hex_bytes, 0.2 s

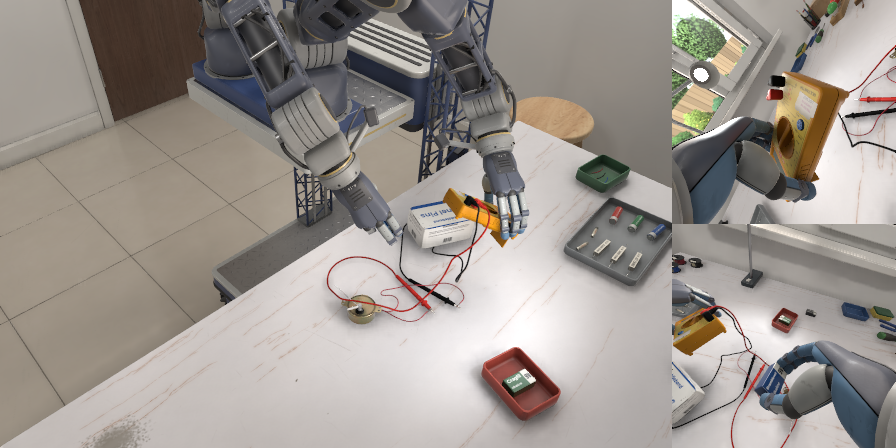R 72 609 711, 30 83 46, 47 29 -83, 39, tips 13 16 104, 20 68 105, 5 68 105, -9 36 47. L 278 671 780, 8 98 -19, -18 20 96, 66, tips 12 -1 104, 18 -82 106, 4 -78 105, -11 -78 102. Camera 791, 0 66 76, 100 1 0

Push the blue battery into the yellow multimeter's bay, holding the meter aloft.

7FF7FF7FF800800801B118008008008008008008008008008008008007FA82880059386E77B5D0800800800800800800800800800800800800
